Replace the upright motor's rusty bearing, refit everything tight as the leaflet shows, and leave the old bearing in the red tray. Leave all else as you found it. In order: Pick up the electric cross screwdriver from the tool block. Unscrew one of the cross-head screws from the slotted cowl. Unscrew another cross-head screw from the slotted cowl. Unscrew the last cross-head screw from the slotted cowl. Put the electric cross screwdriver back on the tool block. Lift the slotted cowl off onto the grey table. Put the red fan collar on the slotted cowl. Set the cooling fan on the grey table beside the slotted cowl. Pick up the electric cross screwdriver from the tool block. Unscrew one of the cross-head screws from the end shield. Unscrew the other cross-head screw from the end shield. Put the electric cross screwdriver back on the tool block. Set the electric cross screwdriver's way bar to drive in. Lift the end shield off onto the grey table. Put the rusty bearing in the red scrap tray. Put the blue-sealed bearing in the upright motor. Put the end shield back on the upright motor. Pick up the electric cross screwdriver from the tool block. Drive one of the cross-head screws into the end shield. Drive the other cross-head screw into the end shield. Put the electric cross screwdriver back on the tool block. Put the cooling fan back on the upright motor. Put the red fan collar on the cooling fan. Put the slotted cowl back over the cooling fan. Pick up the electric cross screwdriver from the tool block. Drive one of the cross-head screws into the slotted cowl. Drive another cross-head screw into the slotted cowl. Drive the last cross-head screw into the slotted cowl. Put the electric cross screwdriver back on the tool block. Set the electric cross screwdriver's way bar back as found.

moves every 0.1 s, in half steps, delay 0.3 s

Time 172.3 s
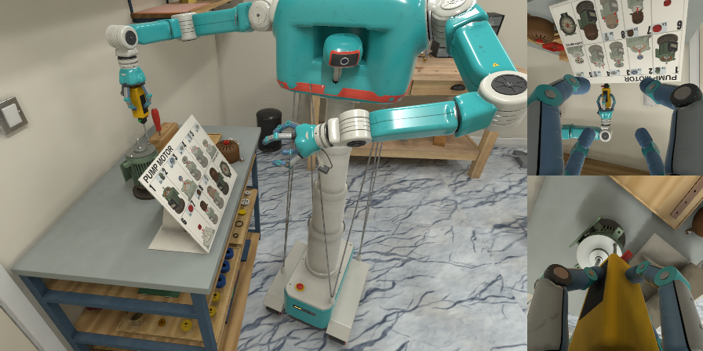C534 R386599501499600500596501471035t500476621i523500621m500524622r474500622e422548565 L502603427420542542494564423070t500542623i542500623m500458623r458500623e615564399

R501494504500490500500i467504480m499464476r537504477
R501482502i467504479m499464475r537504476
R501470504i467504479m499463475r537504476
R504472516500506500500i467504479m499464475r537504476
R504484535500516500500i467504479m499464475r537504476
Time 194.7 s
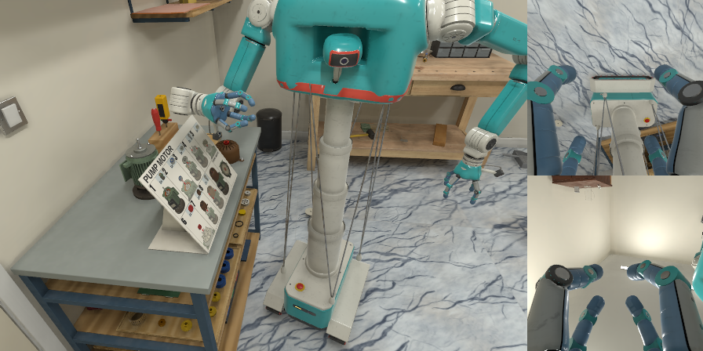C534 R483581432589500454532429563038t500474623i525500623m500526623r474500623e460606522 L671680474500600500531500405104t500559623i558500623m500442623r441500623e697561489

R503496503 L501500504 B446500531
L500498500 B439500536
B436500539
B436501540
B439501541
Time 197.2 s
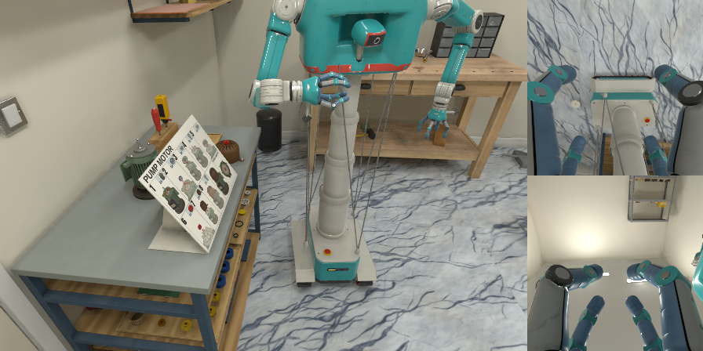C534 R555581469600500502498429571038t500474623i525500623m500526623r474500623e492606536 L699681597500600500573500431104t500559623i558500623m500442623r441500623e714561622

B499505582
R502498499 B499504585
B500506587
B500509584
B499509587
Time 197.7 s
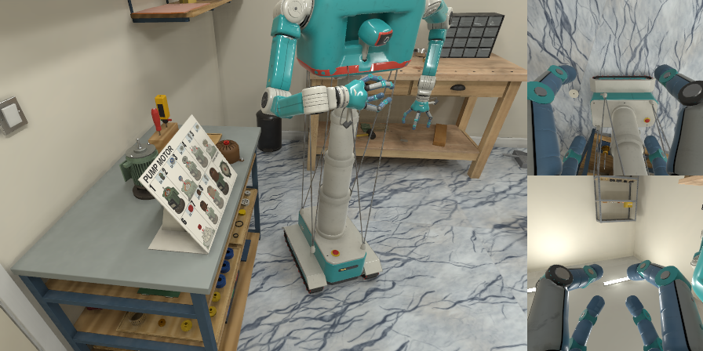C534 R584581465596500529479429568038t500474623i525500623m500526623r474500623e505606513 L689681625500600500588500453104t500559623i558500623m500442623r441500623e697561654

B499508591
L493496503 B501510591
B502513586
B501512582
B500511581
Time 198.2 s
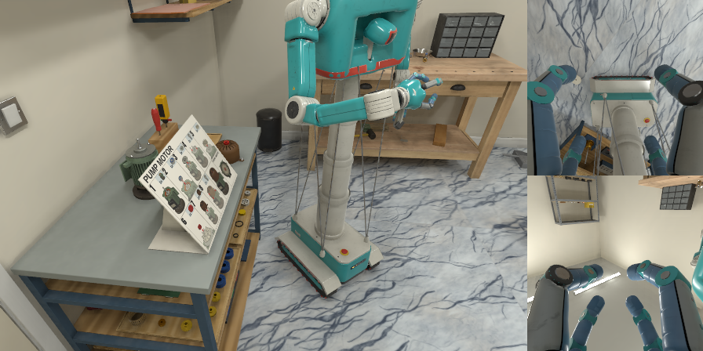C534 R617581470582500557459429558038t500474623i525500623m500526623r474500623e527606491 L667681656500600500598500482104t500559623i558500623m500442623r441500623e666561685

B500512582
L496496500 B500515574
B500516570
B499515570
B498516567
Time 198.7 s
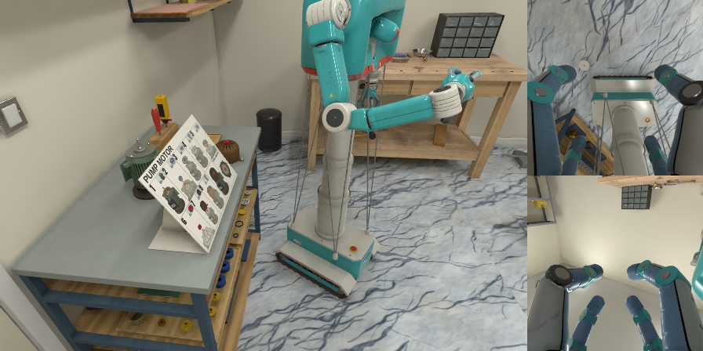C534 R647581485560499580443430542038t500474623i525500623m500526623r474500623e557606477 L637680677501600500599500514104t500559623i558500623m500442623r441500623e628561705

B498518559
B498520554
B497519553
B496519549
B496521542
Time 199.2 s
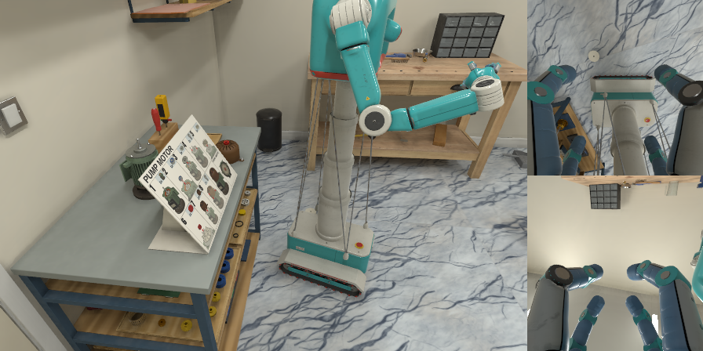C534 R669581503538499592434429527038t500474623i525500623m500526623r474500623e583606473 L612680686501600500592499538104t500559623i558500623m500442623r441500623e596561711

L503498501 B496522536
B496522532
R500498500 B496523526
B496523520
B497524513
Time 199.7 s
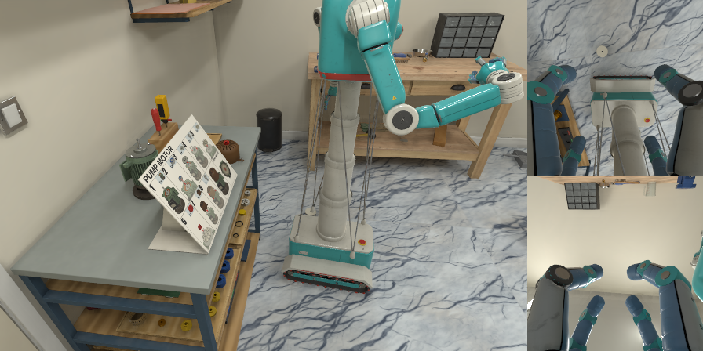C534 R681581518522500598431429515038t500474623i525500623m500526623r474500623e601606473 L594680689501600500585500553104t500559623i558500623m500442623r441500623e573561710

B497524509
R500498500 L503498501
R499498496500502500500
hold
hold
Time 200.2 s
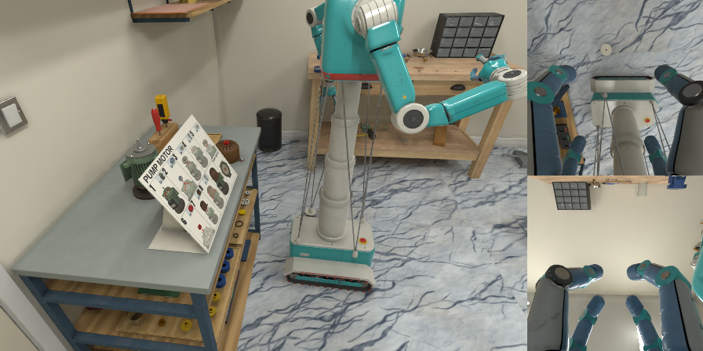C534 R684581524516500599430429511038t500474623i525500623m500526623r474500623e607606474 L587681689500600500581500558104t500559623i558500623m500442623r441500623e565561709

hold
hold
hold
B500500500
R498504501 L500504500e489508493
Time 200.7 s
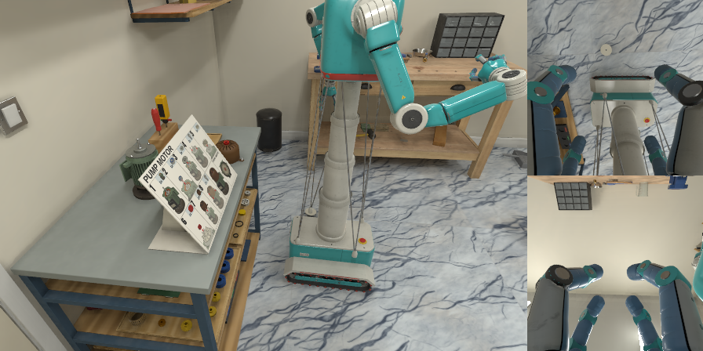C534 R684581523517500599430429512038t500474623i525500623m500526623r474500623e606606474 L587680689500600500581500558104t500559623i558500623m500442623r441500623e565561709

R500512500e501514502 L500512500e479518489
R499520498e501524502 L497520499e475526486
R498524501e501530502 L498526501e477534485
R500532500e501536502 L500532500e477540485
R500540500e501542502 L500540500e479548484
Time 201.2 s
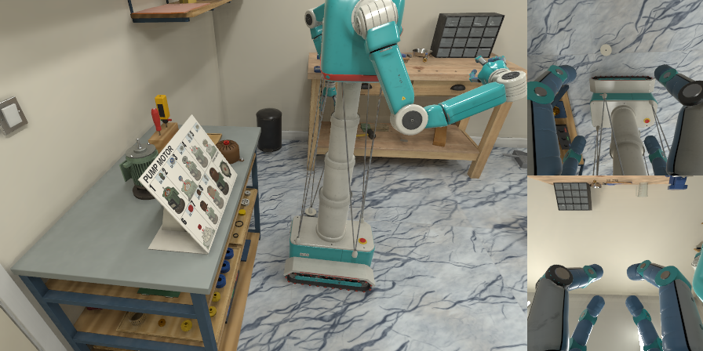C534 R684583523517500599430429512038t500474623i525500623m500526623r474500623e606607474 L587682689500600500581500559104t500559623i558500623m500442623r441500623e562563708

R500544500e499544503 L500544500e481552484
R498548501e497544503 L500548500e482556481
R498546501e496542501 L500546500e485554484
R500540500e498540501 L500540500e489546489
R499538498e500540500 L500538500e490544491
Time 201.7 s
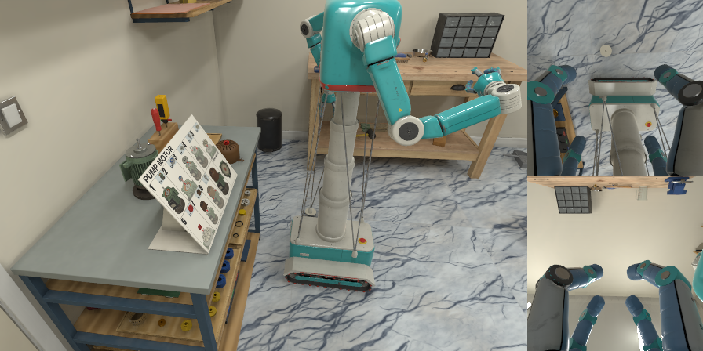C534 R684593523517500599430429512038t500474623i525500623m500526623r474500623e606617475 L586692689500600500581500558104t500559623i558500623m500442623r441500623e557575704

R499538498e500542500 L500538500e489546489
R500536500e500542500 L500536500e490544491
R500538500e500542500 L500538500e490544491
R500540500e500542500 L500540500e492546490
R500540500e500542500 L500540500e492546490
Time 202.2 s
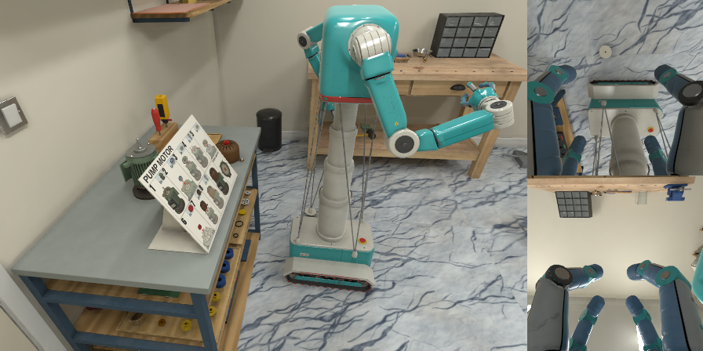C534 R684605523517500599430429512038t500474623i525500623m500526623r474500623e606628475 L586704689500600500581500558104t500559623i558500623m500442623r441500623e553588700

R500540500e499542503 L500540500e492546490
R500538500e499542503 L500540500e492544490
R500538500e500542500 L500538500e493544492
R500536500e499542498 L500536500e493542492
R500540500e500542500 L500540500e493544492
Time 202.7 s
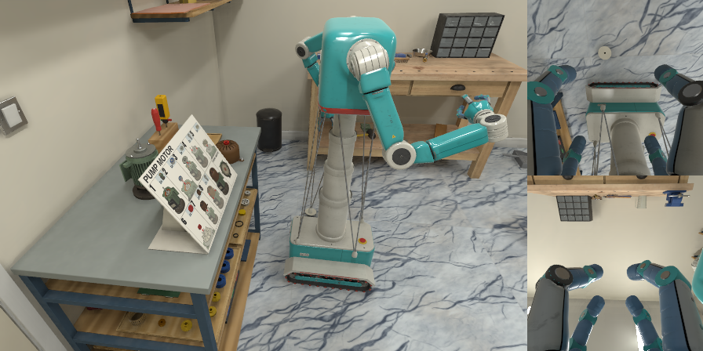C534 R684616523517500599430429512038t500474623i525500623m500526623r474500623e606640475 L586716689500600500581500558104t500559623i558500623m500442623r441500623e551600698

R498540501e498542501 L498538501e495544491
R498538501e500542500 L500538500e493544492
R500538500e500542500 L500538500e494544489
R500538500e500542500 L500538500e495544491
R500540500e500542500 L498540501e495544491
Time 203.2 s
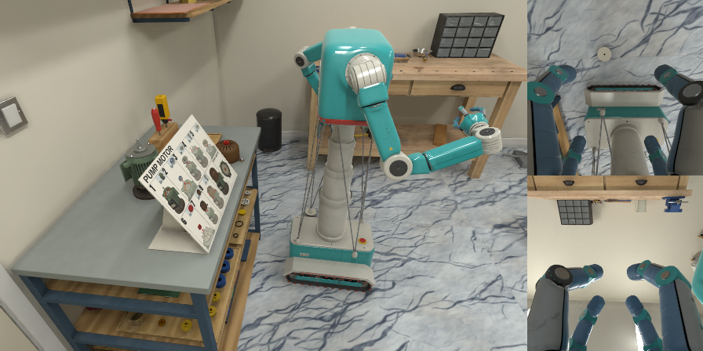C534 R684628523517500599430429512038t500474623i525500623m500526623r474500623e606651475 L586727689500600500581500558104t500559623i558500623m500442623r441500623e549612696

R500538500e500542500 L499538498e495542491
R500538500e500542500 L500536500e495542491
R500538500e500542500 L500538500e495544491
R500538500e500542500 L500538500e494544489
R500540500e500542500 L500540500e496546489
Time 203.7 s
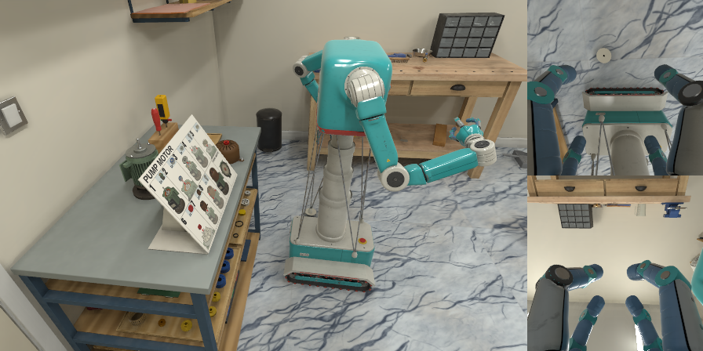C534 R684639523517500599430429512038t500474623i525500623m500526623r474500623e606663475 L586738689500600500581500558104t500559623i558500623m500442623r441500623e548624694

R500540500e499542498 L500540500e496544489
R500538500e499542498 L500538500e496544489
R498538501e500544500 L500538500e496544489
R498536501e500544500 L500538500e496544489
R500536500e500544500 L500538500e495544487
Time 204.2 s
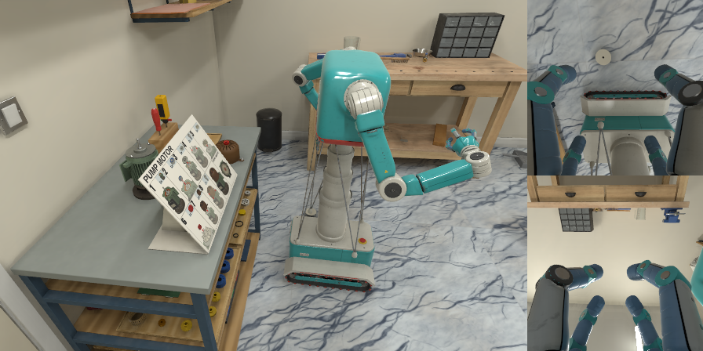C534 R684650523517500599430429512038t500474623i525500623m500526623r474500623e606674475 L586749689500600500581500558104t500559623i558500623m500442623r441500623e546635691

R500534500e501542497 L500534500e493542486
R500528500e503540497 L500528500e491536486
R500520500e503532497 L499520498e493530486
R500510500e502518499 L500512500e493520486
hold
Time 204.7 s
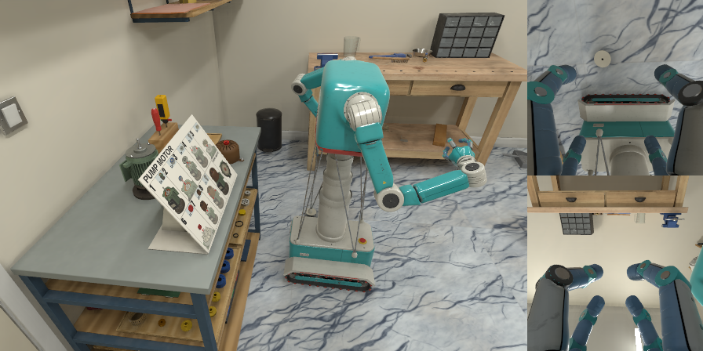C534 R684661523517500599430429512038t500474623i525500623m500526623r474500623e606686475 L586760689500600500581500558104t500559623i558500623m500442623r441500623e545647688

hold
hold
hold
L500500500
R500506500e498508501 L500506500e496512489
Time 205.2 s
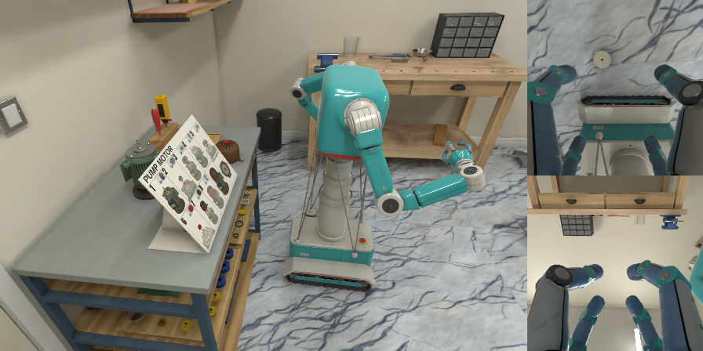C534 R684663523517500599430429512038t500474623i525500623m500526623r474500623e607690474 L586763689500600500581500558104t500559623i558500623m500442623r441500623e543651685

R500514500e500516500 L500514500e494522483
R500522500e499526498 L498520501e494528485
R500528500e499534498 L498528501e498534488
R500538500e499542498 L497536499e498540488
R500542500e500546500 L499542498e500546487
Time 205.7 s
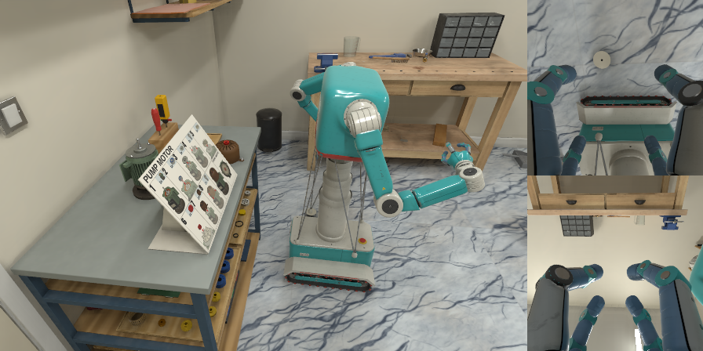C534 R684665523517500599430429512038t500474623i525500623m500526623r474500623e607692474 L586765689500600500581500558104t500559623i558500623m500442623r441500623e543654683

R500548500e498548501 L500548500e503550486
R500552500e496548501 L498550501e506552487
R498546501501500502500e497546499 L498544501501500502500e505546490
R498544501e497546499 L498542501e505544492
R500542500e499544498 L500540500e504542494
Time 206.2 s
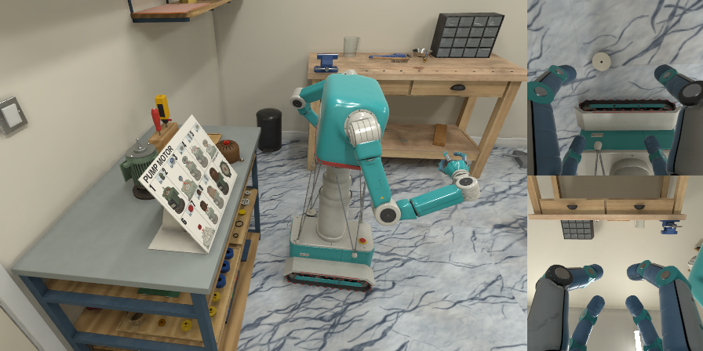C534 R684677523517500599430429512038t500474623i525500623m500526623r474500623e607703474 L586775689500600500581500558104t500559623i558500623m500442623r441500623e542665680

R500538500e501544497 L500538500e504538494
R499536498e501544497 L498538501e504538494
R499542498e501546497 L498542501e504540492
R500540500e501546497 L500538500e504540494
R500540500e501546497 L500538500e504540494
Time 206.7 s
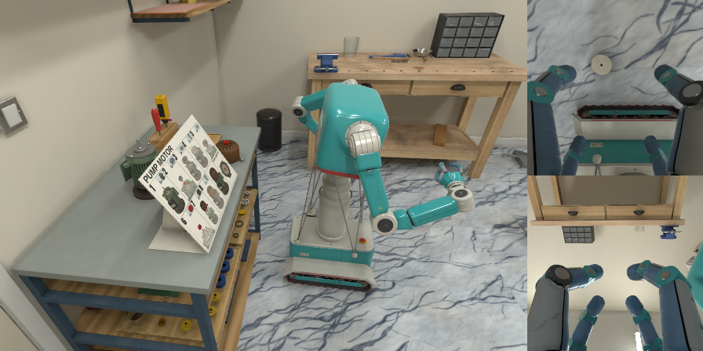C534 R684689524517500599431429511038t500474623i525500623m500526623r474500623e607715474 L586787689499600500581501558104t500559623i558500623m500442623r441500623e544677678

R500542500e499546498 L500542500e506540493
R500542500e501546497 L497542499e506540493
R500542500e501546497 L499542498e506540493
R498540501e501546497 L500538500e506538493
R498540501e501544497 L500538500e507538495
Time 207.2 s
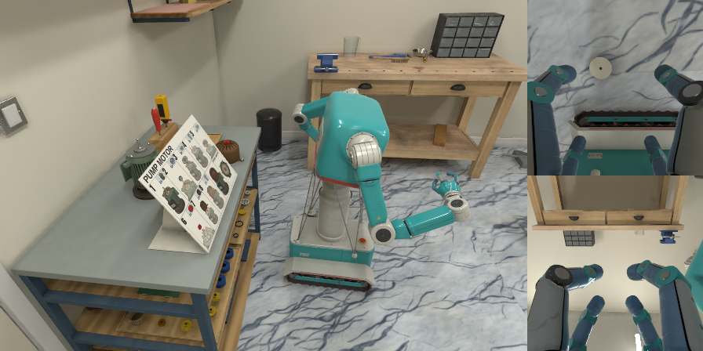C534 R684701523517500599431429512038t500474623i525500623m500526623r474500623e607728473 L585799689499600500581501558104t500559623i558500623m500442623r441500623e545687676

R500540500e501544497 L500538500e507538495
R500536500e503544497 L498536501e507536495
R500536500e501544497 L498538501e507538495
R500540500e501544497 L500542500e508540493
R500540500e500544496 L500540500e508540493
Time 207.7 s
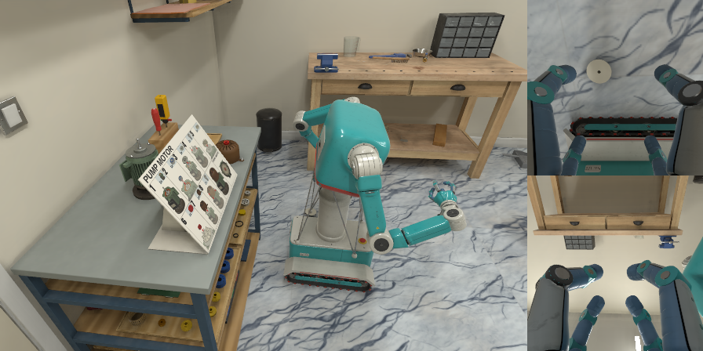C534 R684713523517500599431429511038t500474623i525500623m500526623r474500623e607740472 L585811689499600500581501558104t500559623i558500623m500442623r441500623e547698675

R498538501e500546496 L500538500e509538495
R500538500e500546496 L500540500e509538495
R500540500e500544496 L500542500e511540494
R500538500e500544496 L500540500e509538495
R498538501e501544497 L502538499e508538493
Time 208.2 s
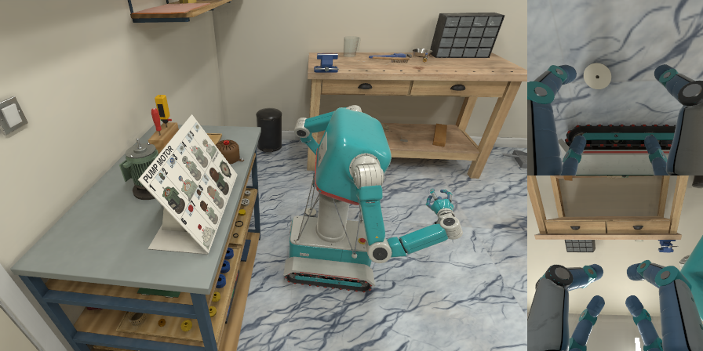C534 R684724523517500599431429511038t500474623i525500623m500526623r474500623e608752471 L585822689499600500581501558104t500559623i558500623m500442623r441500623e549708673

R498536501e500544496 L502536499e508538493
R500534500e502542495 L500536500e508536493
R500532500e504542494 L500536500e508536493
R500526500e505542492 L502530499e506532493
R498518501499500498500e505534492 L504522499e504524494
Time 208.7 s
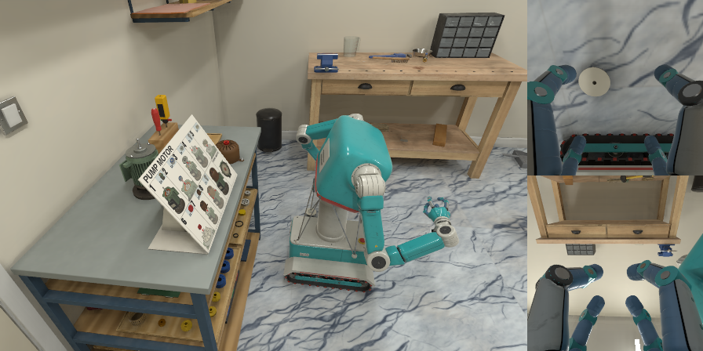C534 R684735523517500599431429511038t500474623i525500623m500526623r474500623e608764470 L586833689499600500581501558104t500559623i558500623m500442623r441500623e551719671

R500510500e502518495 L504514499501500497500e502516493
R500502500e499506498 Le502510493
hold
R498500501
L500500500
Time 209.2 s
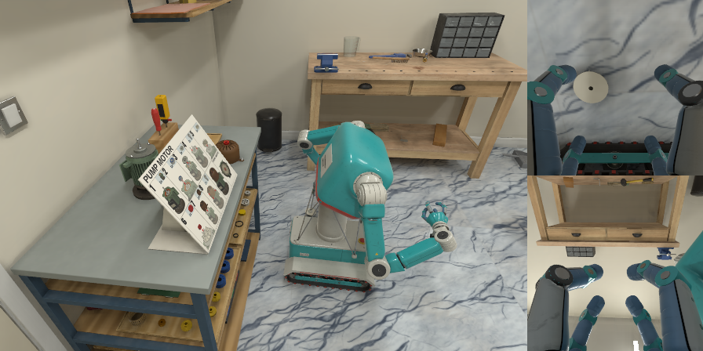C534 R684741523517500599430429512038t500474623i525500623m500526623r474500623e609773468 L586841689500600500581500558104t500559623i558500623m500442623r441500623e553726669

hold
L498500501t500498500i499500500m500502500r502500500
L492508496t500495500i495500501m500507501r506500501
L484520491t500498500i499500500m500501500r502500500
L468542482499500503500t500497500i496500500m500505500r504500500
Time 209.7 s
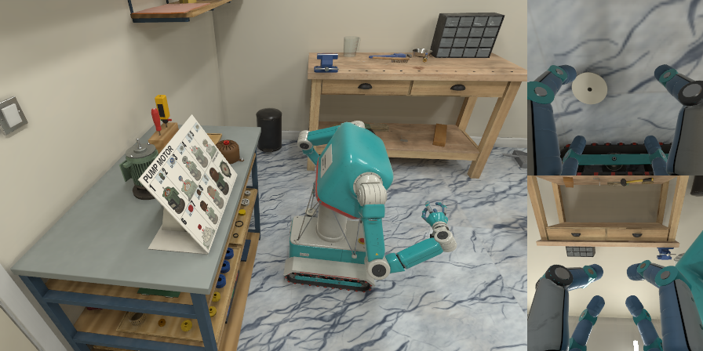C534 R684741523517500599430429512038t500474623i525500623m500526623r474500623e609773468 L587841689501600500581499558104t500559623i558500623m500442623r441500623e553726669

L453562473t500501500i501500500m500498500r498500500
L445574467
L446576469i502500500r498500500
L459570477
L476560488
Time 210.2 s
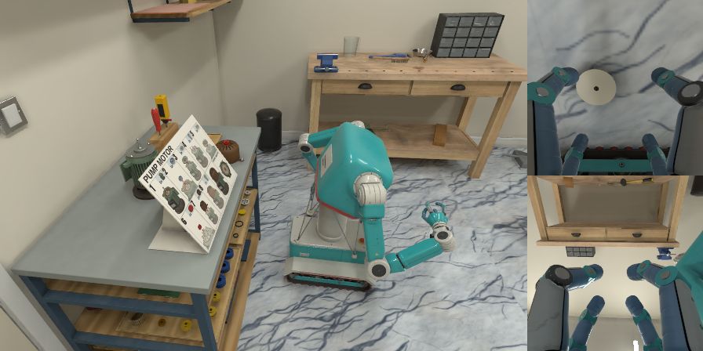C534 R684742523517500599430429512038t500474623i525500623m500526623r474500623e609773468 L580850685500600500581501558096t500555623i555500624m500446623r445500623e554732667

L488548496
L496534500
L498518501
hold
hold
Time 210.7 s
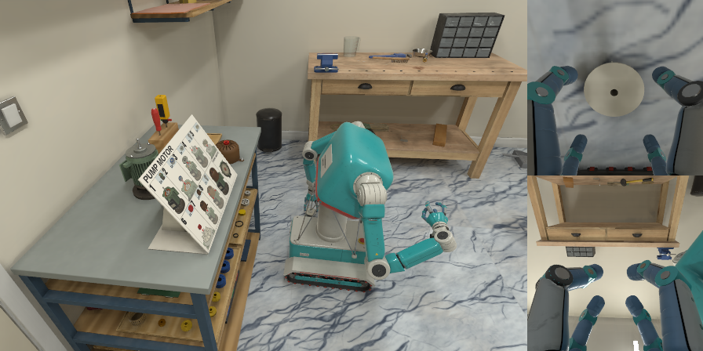C534 R684742523517500599430429512038t500474623i525500623m500526623r474500623e609773468 L571868680500600500581500558099t500556624i557500624m500444623r444500624e562744667

L499506498
L499516498
L502526499
L501532497t500495500i497500500m500503500r503500500
L504530492499500498500t500487500i490500500m500511500r511500500e559528544
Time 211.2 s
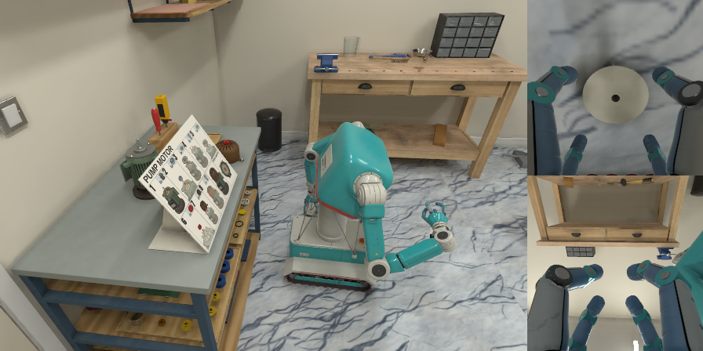C534 R684742523517500599430429512038t500474623i525500623m500526623r474500623e609773468 L570871680500600500581500559099t500556624i557500624m500444623r444500624e565747668

L501518502500502500500i490500500e565522555
L497506514i490500500m500511500r511500500e543510535
Li496500500m500504500r504500500e517504511
L497498499500500500500t500509500i496500500m500499500r504500500e503502501
Lt500502500i491500499m500509499r509500499
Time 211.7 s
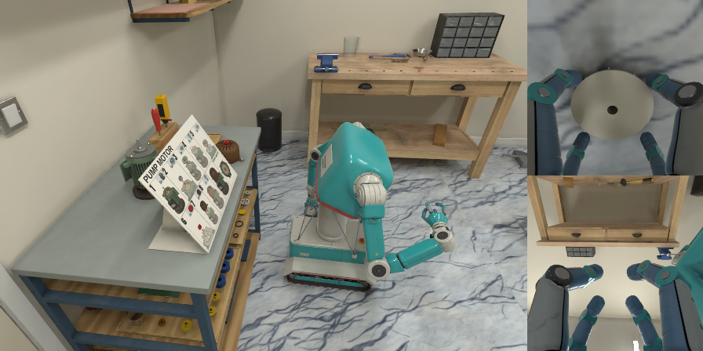C534 R684742523517500599430429512038t500474623i525500623m500526623r474500623e609774468 L571879679500600499581500558082t500547624i550500624m500451624r451500624e578754676

Lt500488498i473500494m500527494r526500494
Lt500472494i459500486m500542486r541500485
Lt500472493i462500485m500539484r539500483
Lt500481496i477500493m500531489r529500489
Lt500513503i527500508m500473508r475500507
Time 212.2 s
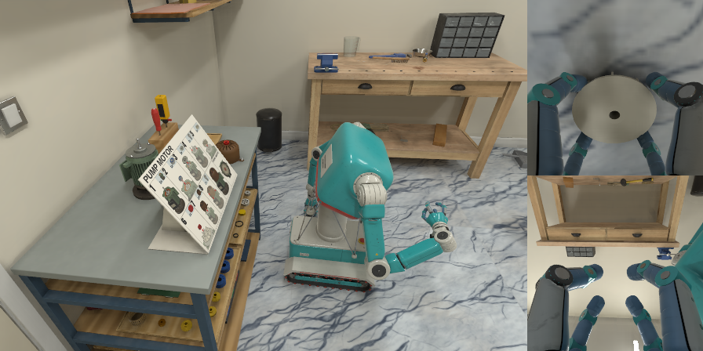C534 R684742523517500599430429512038t500474623i525500623m500526623r474500623e609774468 L570879680500600500581500558074t500547624i541500623m500459623r460500623e580754678

Lt500516503i534500509m500465509r469500507
Lt500516503i535500506m500463507r467500505
Lt500506501i516500501m500481501r485500501
Lt500499500i499500500m500499500r501500500
Lt500496499i491500499m500508499r507500499
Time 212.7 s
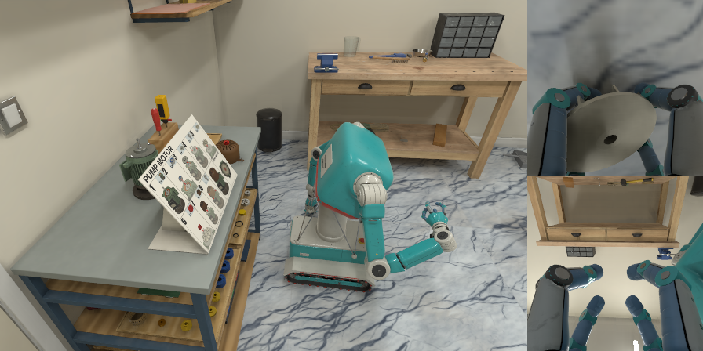C534 R684742523517500599430429512038t500474623i525500623m500526623r474500623e609774468 L570879680500600500581500558058t500539623i534500623m500467623r467500623e579754678

Lm500509499
Lr504500500
Lt500498500m500504500r502500500
R500494500497500499500 L501492502m500504500e500494504
R503490501494500500500 L501482502m500504500e497486516
